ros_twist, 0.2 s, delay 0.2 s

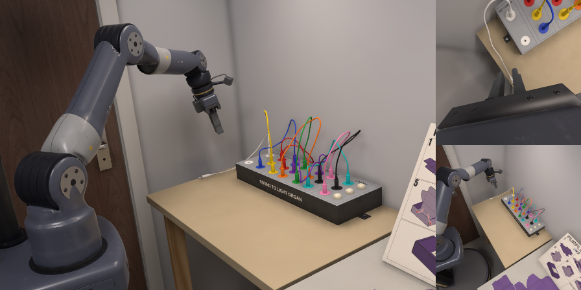R 582 369 161, 24 -5 -97, -15 -99 2, 19. Base. Camera 61 -956 554, 34 89 -30, 91 -39 -11

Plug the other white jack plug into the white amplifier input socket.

twist: {linear: {x: -0.056, y: 0.030, z: -0.143}, angular: {x: 0.24, y: 1.03, z: 0.31}}
gripper: {position: 0.019}
cmd_vel: {linear: {x: 0.000, y: 0.000}, angular: {z: 0.00}}
